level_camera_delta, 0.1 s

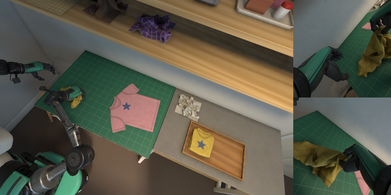R -353 876 463, 5 99 9, 49 -10 86, 0, tips 18 49 120, 20 65 126, 3 62 125, -12 57 122, -28 59 109. L -546 821 572, 19 97 14, -75 24 -62, 60, tips 15 -9 124, 21 -84 125, 4 -84 125, -13 -85 122, -28 -87 109. Base. Camera 1007, 10 87 48, 99 -12 0

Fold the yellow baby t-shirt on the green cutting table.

R511465512505492497499t503523486i500475490m501489495r500499500l500499500 L506500499505507493501t500500500i500500500m500500500r500500500 B500500500
